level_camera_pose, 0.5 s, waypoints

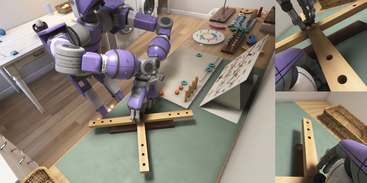R -52 625 488, 0 100 -1, -46 -1 -89, 46, tips 15 16 124, 24 77 125, 6 78 125, -10 41 66. L -24 716 631, -17 98 -1, -5 0 100, 20, tips 15 -29 124, 23 -64 125, 6 -65 125, -10 -40 66. Base. Camera 736, -7 70 71, 99 10 0
R487656372500600499454499411046t500500500i500500500m500500500r500500500 L494679408483598499495500600020t500500500i500500500m500500500r500500500 B500500500

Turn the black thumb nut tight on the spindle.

R487656372501600499560499420046t499499500r500500499 Lm500501500
